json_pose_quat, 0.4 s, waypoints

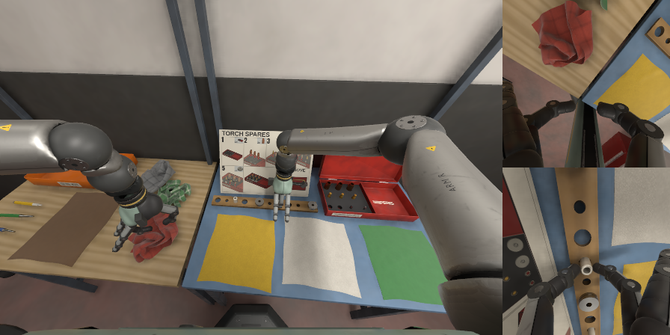R 555 -124 37, -10 0 -99, -99 7 10, 17, tips 0 -18 145, 23 103 129, 0 17 146, -23 102 129. L 362 275 194, 0 1 -100, 44 -90 -1, 28, tips 0 24 129, 23 -102 129, 0 -22 131, -23 -103 129. Base. Head 0 45. Camera 137 1 669, 70 0 -71, 0 -100 0
{"right": {"position": [0.555, -0.124, 0.037], "rotation": [0.036, 0.679, -0.732, -0.036], "gripper": 0.017, "thumb": [0.000, -0.018, 0.145], "index": [0.023, 0.103, 0.129], "middle": [0.000, 0.017, 0.146], "ring": [-0.023, 0.102, 0.129]}, "left": {"position": [0.362, 0.275, 0.194], "rotation": [0.004, -0.974, -0.226, 0.000], "gripper": 0.028, "thumb": [0.000, 0.024, 0.129], "index": [0.023, -0.102, 0.129], "middle": [0.000, -0.022, 0.131], "ring": [-0.023, -0.103, 0.129]}, "base": [0.000, 0.000, 0.000], "head": [0.000, 0.785]}

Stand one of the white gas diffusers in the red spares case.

{"right": {"gripper": 0.000, "thumb": [0.000, -0.012, 0.144], "index": [0.023, 0.101, 0.131], "middle": [0.000, 0.008, 0.144], "ring": [-0.023, 0.100, 0.131]}, "left": {"position": [0.362, 0.275, 0.193], "thumb": [0.000, 0.025, 0.129]}}
